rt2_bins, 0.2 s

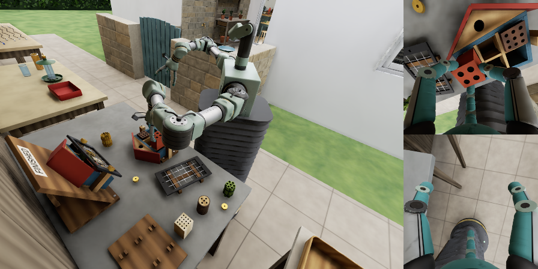R 492 -317 198, 46 -10 -88, -73 -60 -31, 142, tips 0 -82 147, 71 41 147, -71 41 147. L 396 281 142, 0 2 -100, 82 -57 -1, 47, tips 0 25 146, 29 -18 147, -30 -18 147. Base. Camera 179 963 738, -1 -78 -63, -99 -8 11

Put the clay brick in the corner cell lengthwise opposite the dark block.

0 128 128 128 128 128 128 0 128 128 128 128 128 128 128 128 128 128 128 120 128 128 128 197 128 128 128 128 128 128 128 128 128 128 128 128
